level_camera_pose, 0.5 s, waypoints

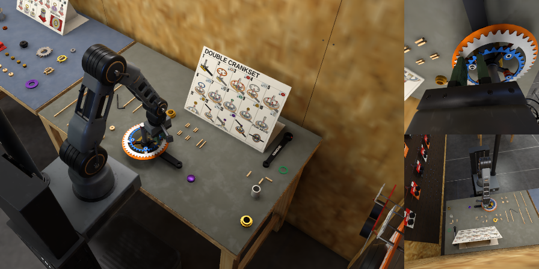R -174 1198 960, 0 100 0, -75 0 -66, 22. Base. Camera 1273, 0 78 63, 100 0 0
R456799490500600500425500434022 B500500500

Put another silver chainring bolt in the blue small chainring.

R454777491500600500430500429022
